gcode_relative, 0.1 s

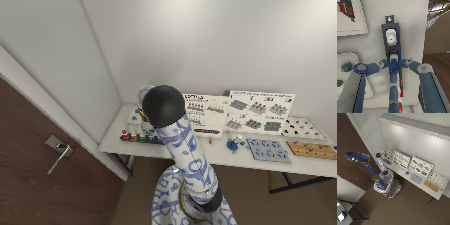R 443 170 877, -1 0 -100, -59 81 1, 27, tips 0 -22 146, 19 11 146, -19 11 147. Base. Camera 18 135 1508, 67 -14 -73, -20 -98 0

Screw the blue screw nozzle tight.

G91 G1 X0.3 Y-0.9 Z0.1 A0.2 B-0.2 C12.5 S27.5
